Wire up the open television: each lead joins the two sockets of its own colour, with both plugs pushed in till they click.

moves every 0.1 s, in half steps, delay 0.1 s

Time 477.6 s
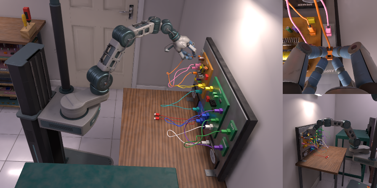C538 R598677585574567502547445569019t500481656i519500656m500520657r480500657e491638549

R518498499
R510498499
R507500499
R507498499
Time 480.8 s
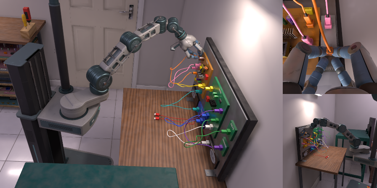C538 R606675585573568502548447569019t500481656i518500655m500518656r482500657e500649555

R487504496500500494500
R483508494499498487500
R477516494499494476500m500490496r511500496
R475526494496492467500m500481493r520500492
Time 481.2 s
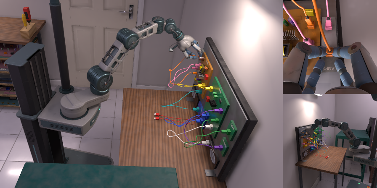C538 R604675585575566501547446570030t500481656i518500655m500529661r470500661e494641551

R473526499497492469500m500481493r518500493
R477520500497492475500
R487512501m500497499
R496504499499498496500r501500500
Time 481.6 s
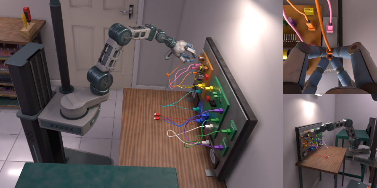C538 R600679584587549504531439573016t500481656i518500655m500516655r484500655e484633545

hold
hold
R500500497
R506494497
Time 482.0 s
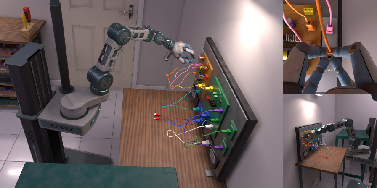C538 R599680585589545506527438574014t500481656i518500655m500514655r485500655e484633545

R517478500499502504500
R525472503499504507500
R528480503
R523490500
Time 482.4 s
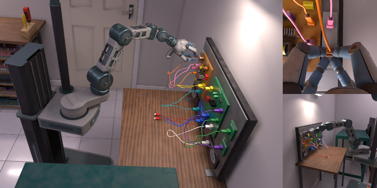C538 R602676585588548504530440574014t500481656i518500655m500514655r485500655e486634546

R513494499500500500500
hold
R499500501
hold
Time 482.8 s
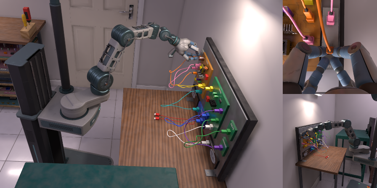C538 R605675585587548504530440574014t500481656i518500655m500514655r485500655e488636547

hold
R501500501
R504500501
R506500500
R507500499
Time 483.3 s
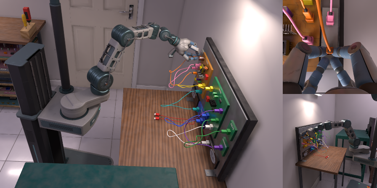C538 R605676585587548504530440574014t500481656i518500655m500514655r485500655e489636547

R507500499
R507500499
R507500499
R510500499
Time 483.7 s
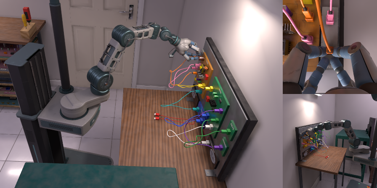C538 R605675585587549504530440574014t500481656i518500655m500514655r485500655e489636547

hold
R501502499500500500500
hold
hold
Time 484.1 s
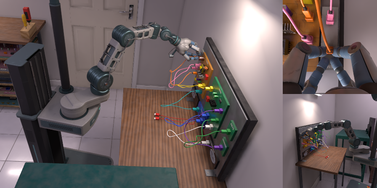C538 R606675585587549504530440574014t500481656i518500655m500514655r485500655e489636547

R501500499
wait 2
Rt500498501i503500502m500504502r496500502
R503500497t500510495i485500492m500486492r514500492
Rt500522487i469500479m500470479r530500479
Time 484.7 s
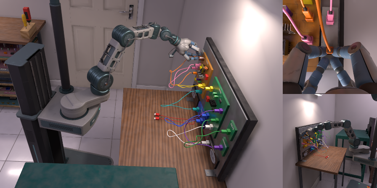C538 R606675585587549504530440574015t500480656i518500656m500514655r485500655e489636547

Rt500529481i459500468m500462469r538500469
Rm500469474r532500474
Rm500469473r532500473
Rt500528482i460500468m500468472r533500472
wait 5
Rt500526485m500497500r504500500
